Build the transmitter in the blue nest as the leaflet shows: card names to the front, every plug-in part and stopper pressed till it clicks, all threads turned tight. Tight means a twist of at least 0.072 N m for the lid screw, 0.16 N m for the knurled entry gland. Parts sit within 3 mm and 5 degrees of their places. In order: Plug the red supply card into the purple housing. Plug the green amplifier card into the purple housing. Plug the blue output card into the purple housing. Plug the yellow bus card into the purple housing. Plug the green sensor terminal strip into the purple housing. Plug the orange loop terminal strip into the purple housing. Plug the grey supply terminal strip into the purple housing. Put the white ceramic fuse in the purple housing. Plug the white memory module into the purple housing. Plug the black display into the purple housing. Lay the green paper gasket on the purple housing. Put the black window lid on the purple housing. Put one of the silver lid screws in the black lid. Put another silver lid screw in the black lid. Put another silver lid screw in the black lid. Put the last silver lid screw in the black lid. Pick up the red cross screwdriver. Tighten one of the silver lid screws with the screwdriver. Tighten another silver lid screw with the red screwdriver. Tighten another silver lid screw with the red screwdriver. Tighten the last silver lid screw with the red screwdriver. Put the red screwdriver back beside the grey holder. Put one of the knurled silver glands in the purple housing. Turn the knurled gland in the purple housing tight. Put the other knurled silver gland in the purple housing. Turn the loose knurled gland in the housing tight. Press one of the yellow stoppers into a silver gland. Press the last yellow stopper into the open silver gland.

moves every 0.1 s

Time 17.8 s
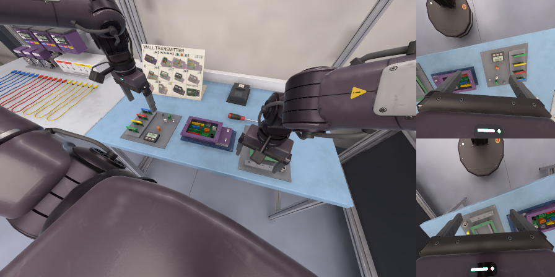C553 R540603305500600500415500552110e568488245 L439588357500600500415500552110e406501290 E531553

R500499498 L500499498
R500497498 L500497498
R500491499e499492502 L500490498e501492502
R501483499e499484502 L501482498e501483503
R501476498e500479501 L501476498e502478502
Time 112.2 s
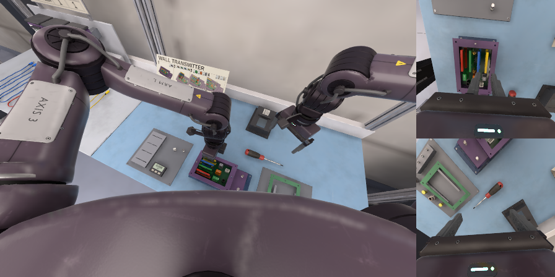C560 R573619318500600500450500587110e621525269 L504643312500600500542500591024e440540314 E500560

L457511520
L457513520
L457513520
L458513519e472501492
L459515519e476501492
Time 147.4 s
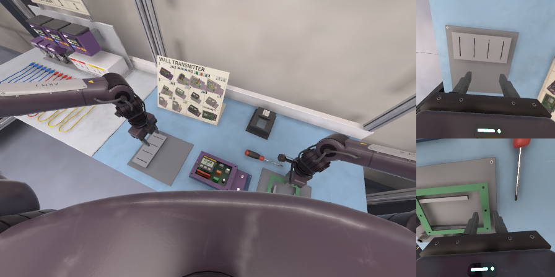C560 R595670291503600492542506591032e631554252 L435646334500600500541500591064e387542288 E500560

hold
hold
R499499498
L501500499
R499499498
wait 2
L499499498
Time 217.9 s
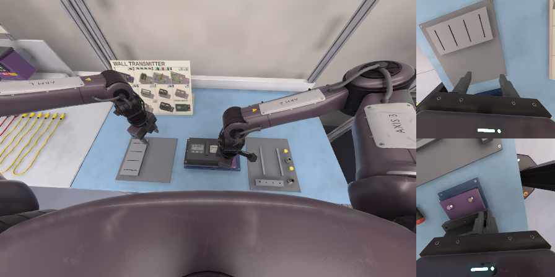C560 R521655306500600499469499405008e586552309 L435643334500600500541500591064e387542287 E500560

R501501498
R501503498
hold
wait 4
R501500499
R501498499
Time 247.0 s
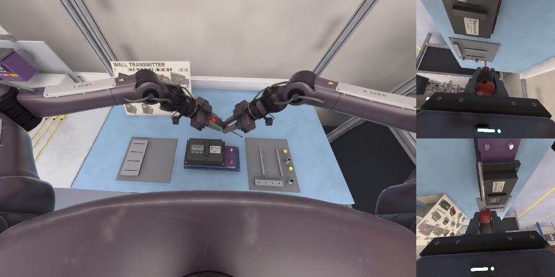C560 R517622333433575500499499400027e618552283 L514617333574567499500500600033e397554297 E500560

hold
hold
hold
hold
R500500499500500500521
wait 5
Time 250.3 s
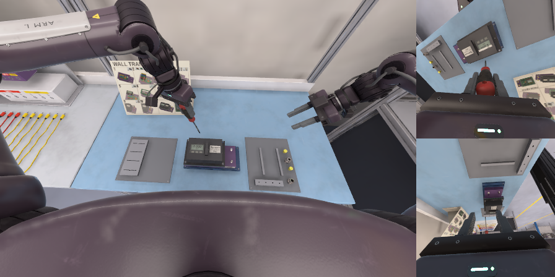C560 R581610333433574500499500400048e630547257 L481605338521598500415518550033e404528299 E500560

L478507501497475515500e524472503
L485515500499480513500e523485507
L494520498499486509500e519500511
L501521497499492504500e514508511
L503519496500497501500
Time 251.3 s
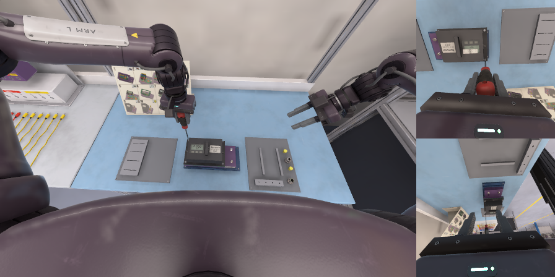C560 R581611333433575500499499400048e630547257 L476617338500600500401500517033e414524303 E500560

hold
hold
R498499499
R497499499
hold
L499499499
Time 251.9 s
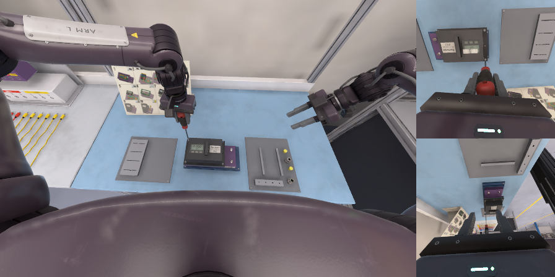C560 R580611333433575500499499400048e629547258 L476617338500600500401500517033e414524303 E500560

hold
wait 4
L499504498501500500500
L499508497
L499510497
L498509498500504500500
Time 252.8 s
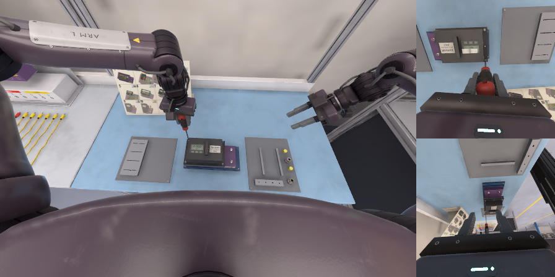C560 R580611333433574500499499400048e629547258 L476620338500600500402500517033e414525304 E500560

L498506499500525500500
L498503499500547500500e507491500
L499503499500557500500
L499503499500559500500e509488499
L499503499500559500500
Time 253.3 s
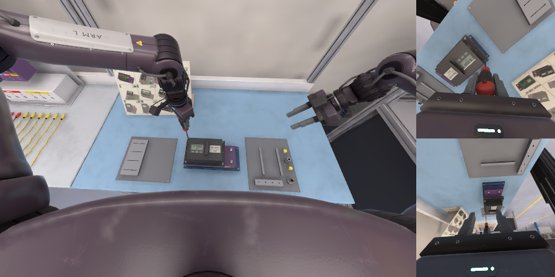C560 R580611334433575500499499400048e629547258 L476621338500600500444500583033e416521304 E500560

L498503498501559500500
L498503498501559500500e511489498
L499503499500559500500e509492499
L499503499500559501500e506498501
L499503499500559501500e502503503
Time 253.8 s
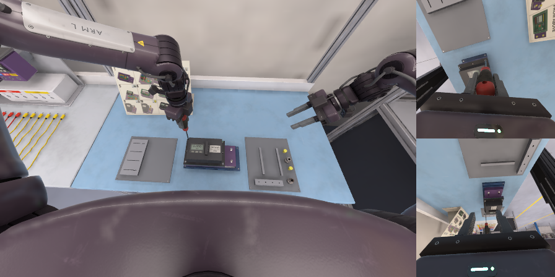C560 R580611333433575500499499400048e629547258 L476621338500600500550500587033e419516302 E500560

L498503499500560500500
L498503499500559500500e501502502
L498503498501559500500
L498503498501559500500e501504502
L499503499500560500500
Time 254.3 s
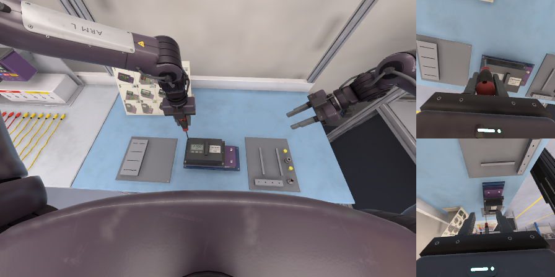C560 R580611333433575500499499400048e629547258 L476621338500600501600500493033e419516302 E500560

L499503499500560500500e503504503
L499503498500559500500e501504503
L498503498501559500500e501503502
L498503498500559500500e502501501
L498503499500559500500e503502502
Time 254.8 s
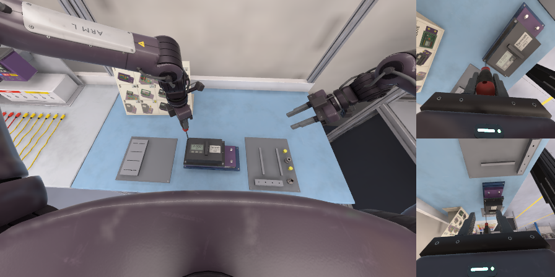C560 R580611333433575500499499400048e629547258 L476621338500600500537500407033e420515302 E500560

L498503499500559500500e501505503
L498503498500555500500
L498503498500535500500
hold
L499503499500502500500
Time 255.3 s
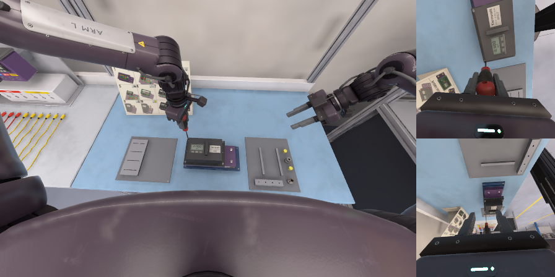C560 R580611334433574500499499400048e629547258 L476621338500600500464500407033e420515302 E500560

L499503499500501500500
hold
hold
L498498498500496500500
L498494498500490500500
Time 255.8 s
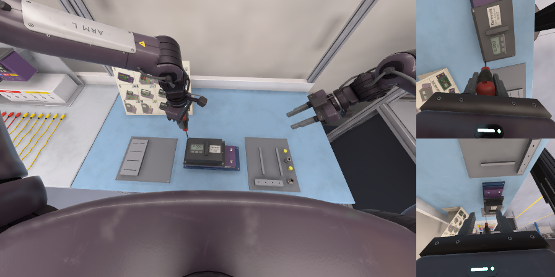C560 R580611333433574500499499400048e629547258 L476621338500600500466500406033e420514301 E500560

L499493499500471500500
L499496499500451500500
L499499498500443500500
L499499499501442500500
L499499499501441500500
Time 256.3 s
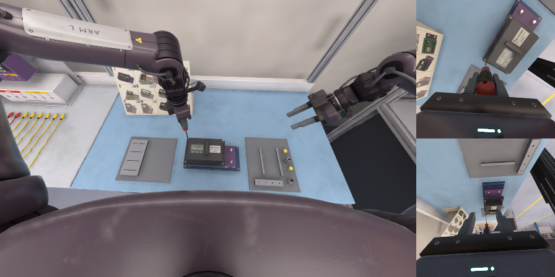C560 R580611333433575500499499400048e629547258 L476619338500600500548500412033e416520303 E500560

L499499499500441499500
L499500499500441499500e496511503
L498500499500441500500
L499499499500442500500e501507503
L499499499500441500500e502501501
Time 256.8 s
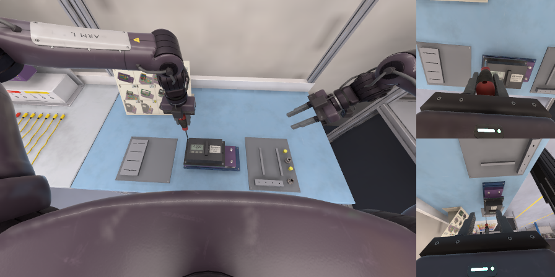C560 R580611333433575500499499400048e630547257 L476620338500600500600500505033e414526304 E500560

L499499499500441500500e500502501
L499499498500441500500e502499501
L498500498500441500500
L498500498500441500500e503499501
L499499499500441499500e502498500
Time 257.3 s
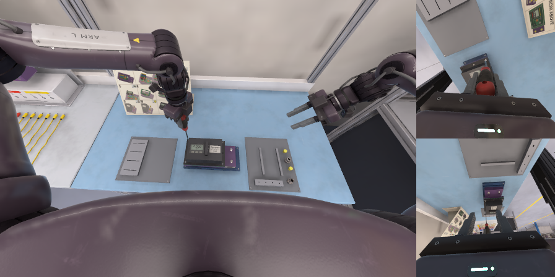C560 R580611333433575500499499400048e630547257 L475620338500600500539500592033e414526304 E500560

L500498499501441499500e502498500
L499500498500441500500e502500501
L498499498500441500500e502502502
L499499498500441500500e502500501
L499500498500441499500
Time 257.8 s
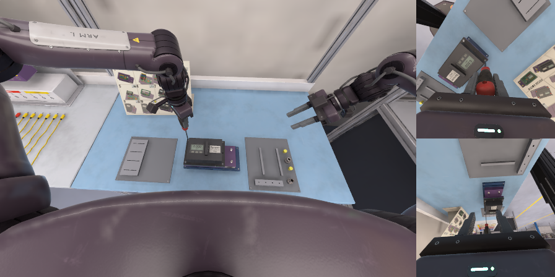C560 R580611333433574500499499400048e629547258 L475619338500600501442499582033e414525304 E500560

L499500498500441499500e500509503
L499500499500446499500
L499502499500470500500
L499506499500498500500
L499504499500527500500
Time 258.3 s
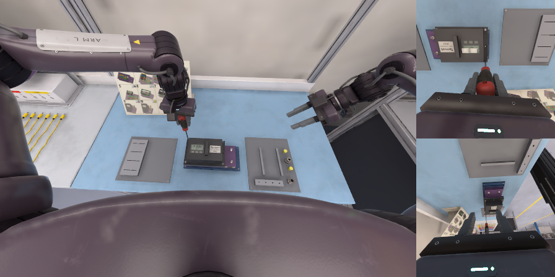C560 R580611333433575500499499400048e630547258 L476621338500600500401500516033e413529305 E500560

L498502498500549500500e505491499
L498501499500558500500
L498501499500559500500e508488499
L499501499500559501500
L499501498501559501500
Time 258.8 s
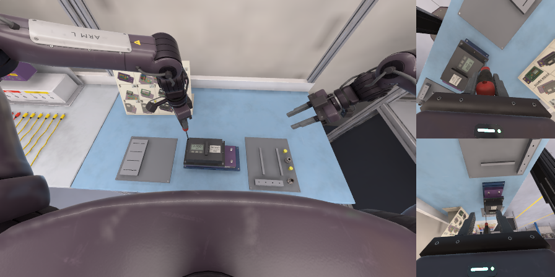C560 R580611333433575500499499400048e630547258 L476621338500600500464500593033e415523304 E500560

L499501499500559501500
L498501499500559500500
L498501499500559500500
L499501499501559500500
L499501499501559501500e512487499
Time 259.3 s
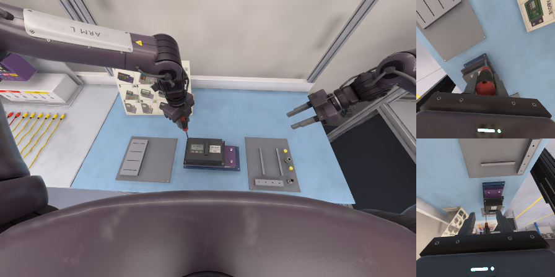C560 R580611333433574500499499400048e629547258 L475621338501600500559500581033e417518302 E500560

L499501499501559501500e510491500
L499501499500559501500
L499501499500559500500e502502502
L499501498500559500500
L499501498500559500500e502503502
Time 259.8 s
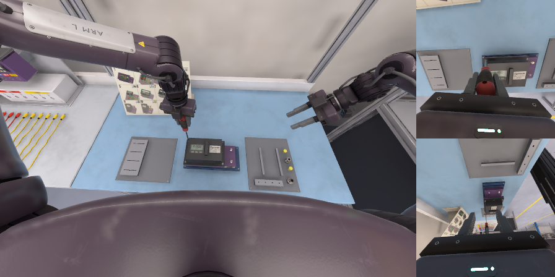C560 R580611333433574500499499400048e629547258 L476622338500600500596500471033e420515302 E500560

L499501498500559500500
L499501498500559500500e501503502
L499501498500559500500e500504502
L499501498500559500500e503502502
L498501498500559500500e502500501
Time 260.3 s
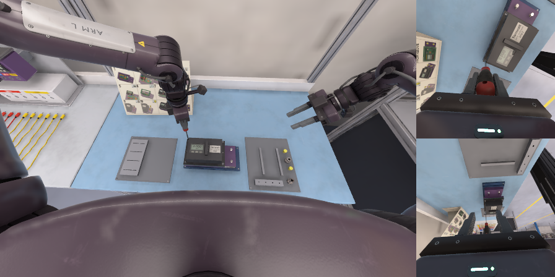C560 R580611333433574500499499400048e629547258 L476621338500600500515500401033e420515302 E500560

L498501498500555500500e502502502
L499501499500534500500
L499501499500512500500
hold
hold
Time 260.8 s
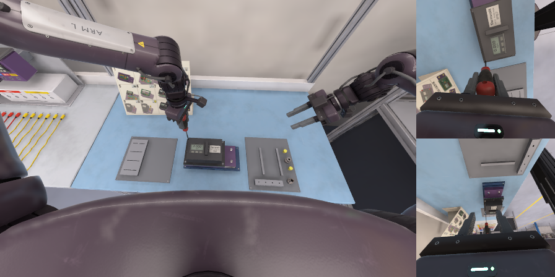C560 R580611333433574500499499400048e629547258 L476621338500600500463501407033e420515302 E500560

L499497498500496500500
L499493498500489500500
L499493499500470500500
L499497499500451500500
L499499499500443500500
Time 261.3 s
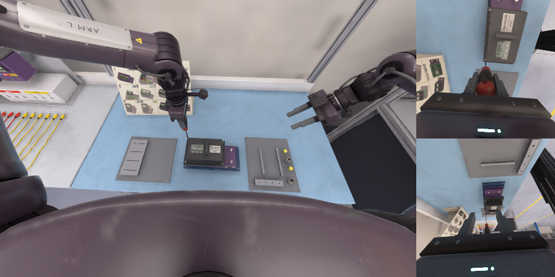C560 R580611333433574500499499400048e629547258 L476620338500600500506500400033e418517302 E500560

L499499500500441500500
L499500500500441499500
L498500499500441499500e495512503
L498499498500441500500
L499499498500441500500
